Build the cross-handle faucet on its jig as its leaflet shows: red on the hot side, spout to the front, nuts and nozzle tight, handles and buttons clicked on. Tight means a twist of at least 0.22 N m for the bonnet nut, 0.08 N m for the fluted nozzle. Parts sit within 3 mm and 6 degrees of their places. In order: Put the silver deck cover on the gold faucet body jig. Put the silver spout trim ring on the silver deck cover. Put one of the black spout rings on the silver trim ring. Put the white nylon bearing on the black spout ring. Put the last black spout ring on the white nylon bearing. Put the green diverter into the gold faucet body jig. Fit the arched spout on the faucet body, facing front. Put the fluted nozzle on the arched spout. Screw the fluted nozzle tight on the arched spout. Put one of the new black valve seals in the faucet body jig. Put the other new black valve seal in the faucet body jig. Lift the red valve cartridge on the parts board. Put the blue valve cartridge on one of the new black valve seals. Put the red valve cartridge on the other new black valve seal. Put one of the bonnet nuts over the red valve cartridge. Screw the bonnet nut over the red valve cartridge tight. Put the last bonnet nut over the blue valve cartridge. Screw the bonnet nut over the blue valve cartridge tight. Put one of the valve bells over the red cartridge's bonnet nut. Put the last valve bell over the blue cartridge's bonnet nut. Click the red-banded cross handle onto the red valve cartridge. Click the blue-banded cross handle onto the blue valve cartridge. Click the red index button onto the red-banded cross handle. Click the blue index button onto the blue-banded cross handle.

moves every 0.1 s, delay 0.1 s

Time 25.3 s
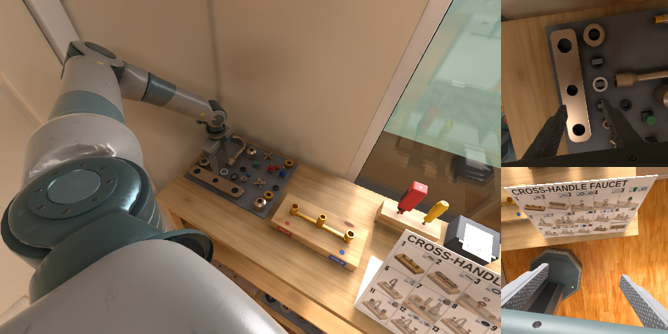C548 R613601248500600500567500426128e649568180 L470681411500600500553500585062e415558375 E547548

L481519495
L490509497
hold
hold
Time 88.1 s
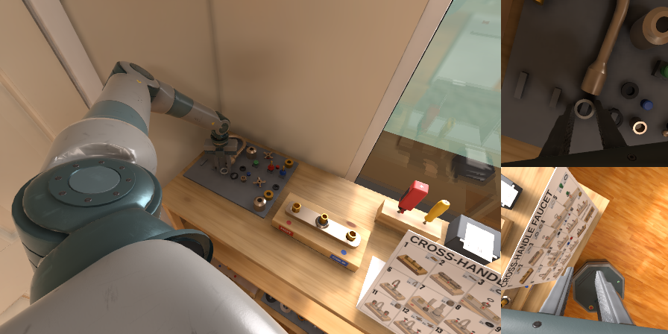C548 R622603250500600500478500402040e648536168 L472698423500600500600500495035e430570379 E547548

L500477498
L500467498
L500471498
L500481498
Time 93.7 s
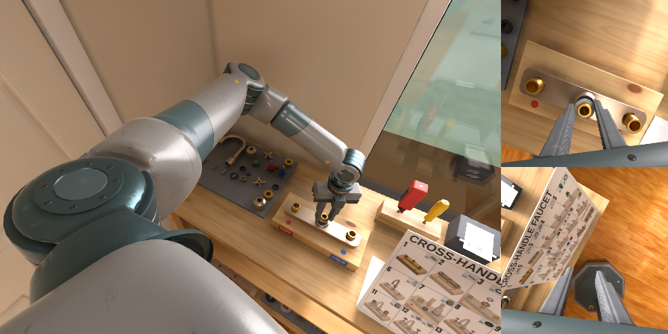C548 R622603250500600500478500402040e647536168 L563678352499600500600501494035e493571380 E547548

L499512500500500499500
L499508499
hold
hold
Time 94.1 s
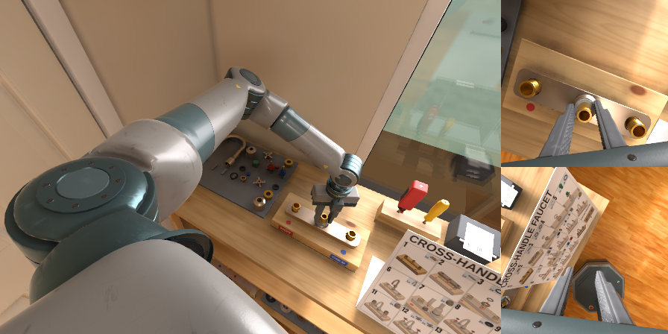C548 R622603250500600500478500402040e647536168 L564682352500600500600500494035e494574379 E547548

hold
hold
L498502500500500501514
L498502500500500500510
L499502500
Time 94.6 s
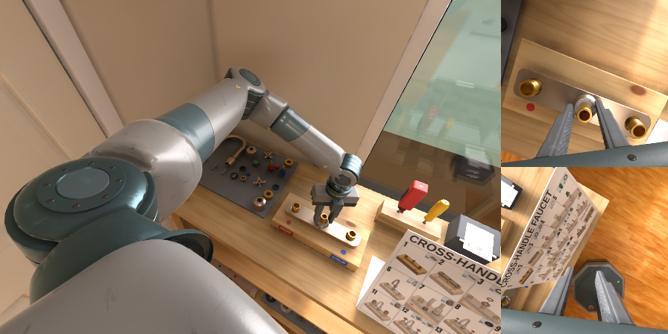C548 R622603250500600500478500402040e647536169 L564682352500600500600500494039e494574379 E547548

L499499500500500500500
hold
hold
hold
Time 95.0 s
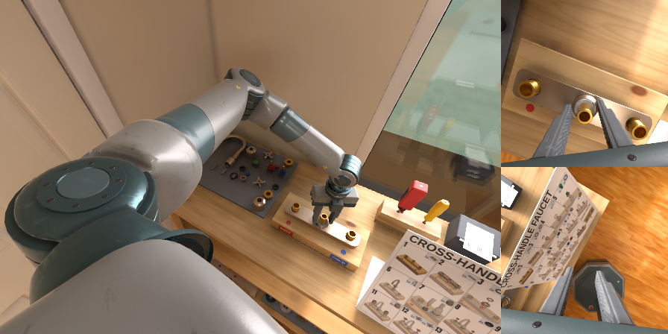C548 R622603250500600500478500402040e647536168 L563683352500600500600500494045e493574379 E547548

hold
L500492500
L499483500
L499473500
L497468500
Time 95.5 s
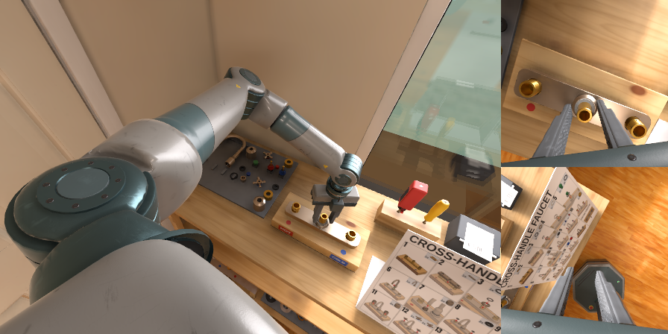C548 R622603250500600500478500402040e647536168 L563681352500600500600501494045e493573379 E547548

L488470507500501500500e488480507
L478476516500503500500e478481509
L463487528500504500500e463485511
L452496536500506500500e452490511
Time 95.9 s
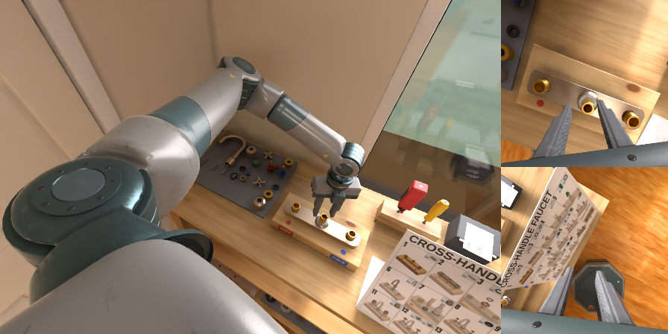C548 R622603250500600500478501402040e647536168 L561672354500600501600500493045e489567381 E547548

L444504542500506500500e444493510
L442508544500507500500
L441511545500507500500
L441512544500507500496
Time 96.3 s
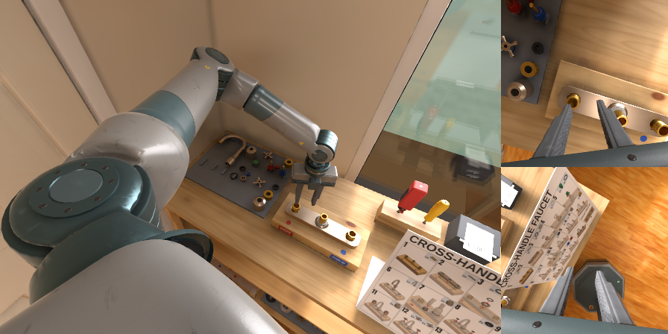C548 R622603250500600500478500402040e647536168 L546672366500600501599500487045e473564385 E547548

L442512544500507500500
L442512544500507500500
L442513544500507501500
L441513544500507501500e458497495
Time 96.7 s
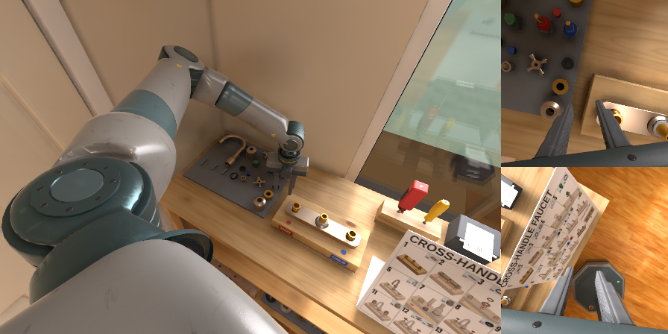C548 R622603250500600500478501402040e647536168 L531675379500600500598500480041e455564385 E547548

L441512544500507500500e460497494
L442512544501507500500e465496494
L442511543501507500500
L442512544501507500500
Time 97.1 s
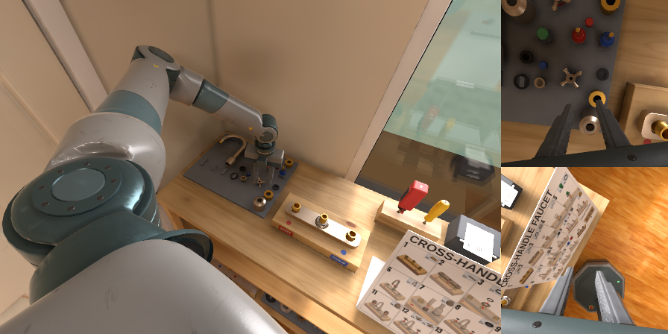C548 R622603250500600500478500402040e647537168 L511680394500600500596500472041e442563383 E547548

L443511544500507500500
L444511542500507500500
L451509536501506500500
L461507529501504500500
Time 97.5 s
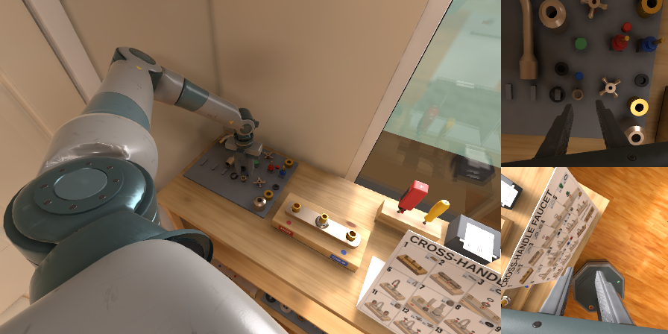C548 R622603250500600500478500402040e648536168 L493684408500600500594500465041e432563381 E547548

L475504518
hold
hold
hold
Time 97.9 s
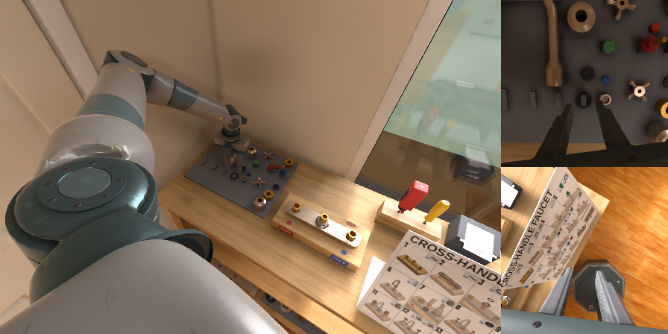C548 R622603250500600500478500402040e648536168 L483686416500600500592500461041e429564379 E547548

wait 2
L500499499500501500500
L500501499
L500510499
L500521498
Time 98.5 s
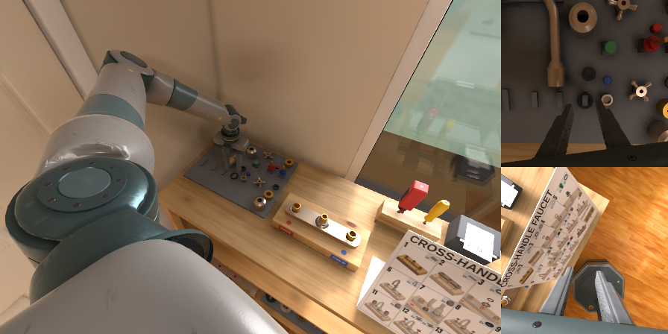C548 R622603250500600500478500402040e648536168 L483686416500600500592500461041e428564379 E547548

L500528498
L501529499
L500522499
L500514499
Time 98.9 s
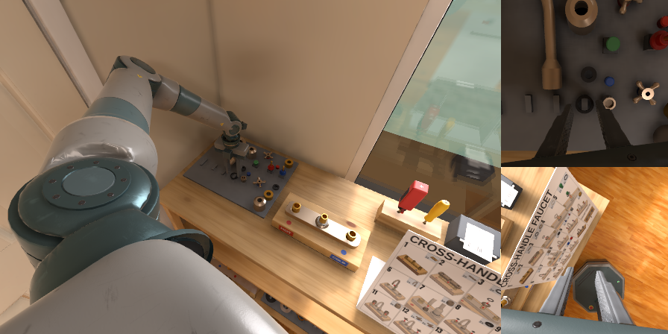C548 R622603250500600500478500402040e648536168 L483693416500600500592500460041e432568380 E547548

L500506499
hold
hold
hold
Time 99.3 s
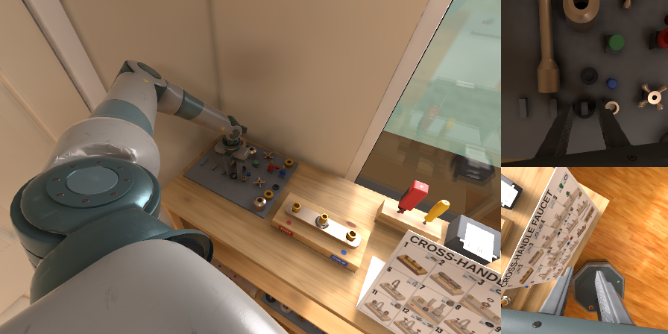C548 R622603250500600500478500402040e648536168 L483698416500600500592500460041e434570380 E547548

hold
hold
hold
L501498498
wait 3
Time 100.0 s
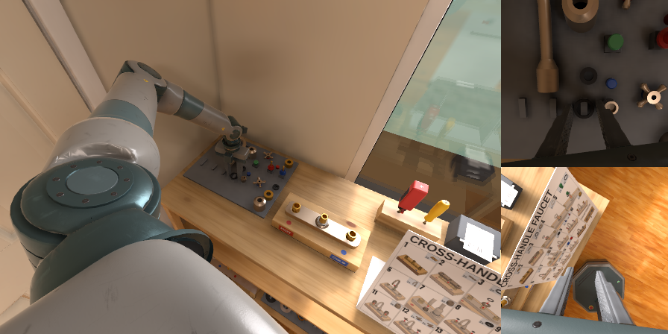C548 R622603250500600500478500402040e648536168 L483698416500600500592500460041e434570380 E547548

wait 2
L499499499500500500495
hold
L499499499500500500490
L500499499500500500492
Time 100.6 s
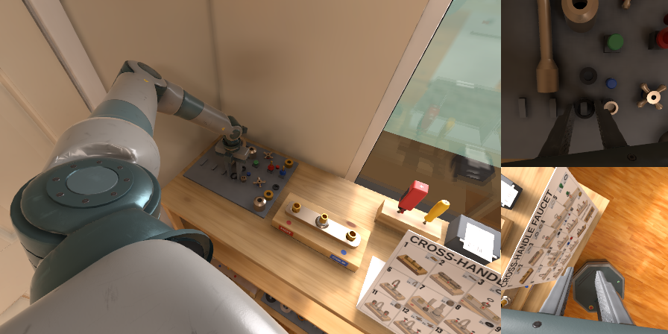C548 R622603250500600500478500402040e648536168 L483698416500600500592500460036e434570380 E547548

L500498499
L500495499e504496502
L500489499500500500492
L500478499
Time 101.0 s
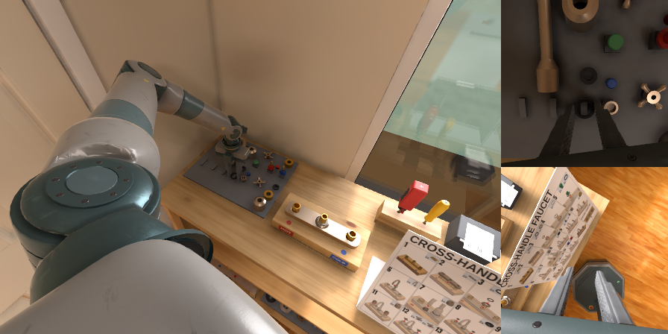C548 R622603250500600500478500402040e648536168 L483697416500600500592500460034e434570380 E547548

L500470499
L499473499
hold
hold
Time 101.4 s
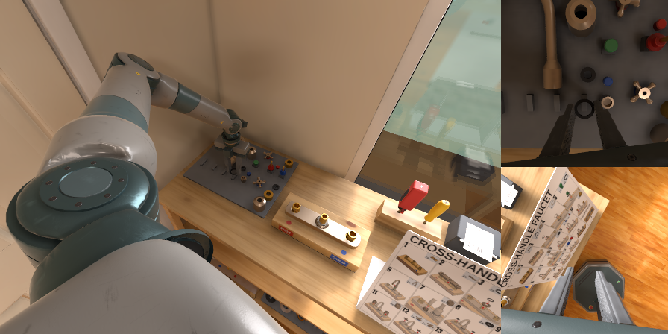C548 R622603250500600500478500402040e648536168 L483690416500600500592500460034e431566380 E547548

L500497499
hold
hold
hold
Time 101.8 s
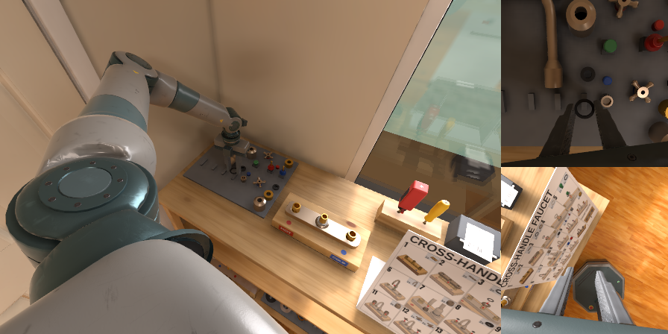C548 R622603250500600500478500402040e648536168 L483689416500600500592500460034e430565380 E547548

hold
L512496489
L525492480
L540488468
L549485461
L554484456
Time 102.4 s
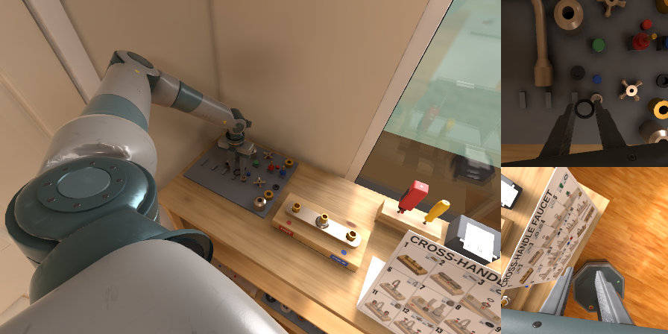C548 R622603250500600500478500402040e648536168 L489687412500600500592500460034e432565380 E547548

L556483455e533496509
L556483454
L556483454
L556483454
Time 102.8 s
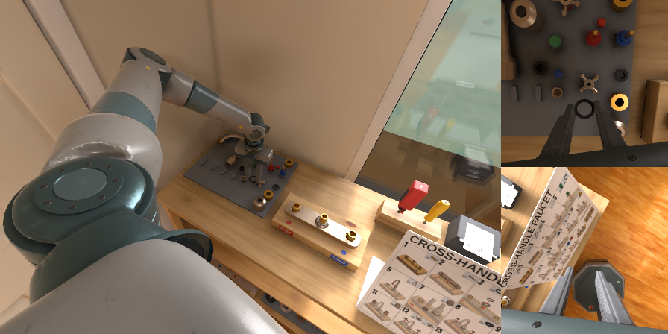C548 R622603250500600500478500402040e648536168 L504683400500600500592500460034e440563383 E547548

L556484455
L556484455
L556484455e552500504
L556484454
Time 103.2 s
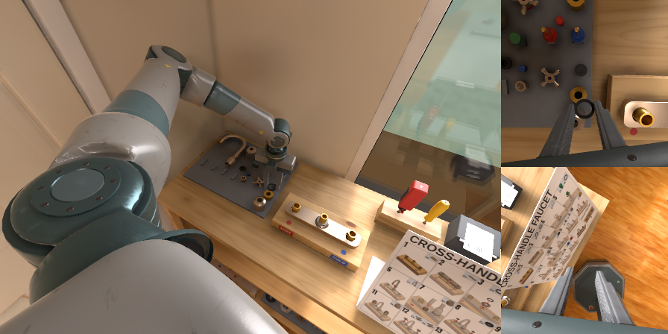C548 R622603250500600500478500402040e647536168 L524678384500600500592500461034e452564385 E547548

L556485454
L556486454
L557486454
L557488454e562502492
